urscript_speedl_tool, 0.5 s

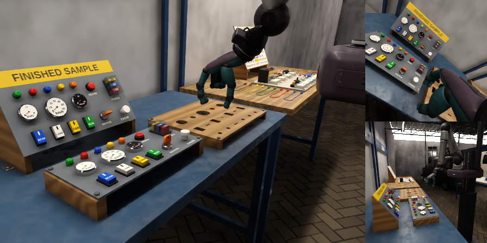R 92 192 718, -1 100 0, -82 -1 58, 50, tips 15 15 124, 23 79 126, 6 80 125, -10 40 66, -22 39 60. Base. Camera 335, 1 33 94, 100 -4 0

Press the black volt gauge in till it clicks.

speedl(in_tool([-0.003, -0.004, -0.001, 0.00, 0.00, 0.00]), a=5)
rq_move(123)
set_thumb([0.000, 0.000, 0.000])
set_index([0.000, 0.000, 0.000])
set_middle([0.000, 0.000, 0.000])
set_ring([0.000, 0.000, 0.000])
set_little([0.000, 0.000, 0.000])
set_base([0.000, 0.000, 0.000])
